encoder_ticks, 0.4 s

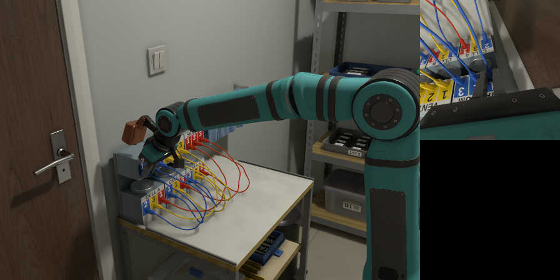R joints -19 2 106 0 40 0, 746 231 190, 50 17 -85, -32 95 0, 12. Base. Camera -283 763 769, 74 -55 -39, -61 -79 -2
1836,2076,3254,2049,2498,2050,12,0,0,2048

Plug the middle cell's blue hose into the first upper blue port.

1836,2067,3268,2050,2478,2048,0,1,0,2048
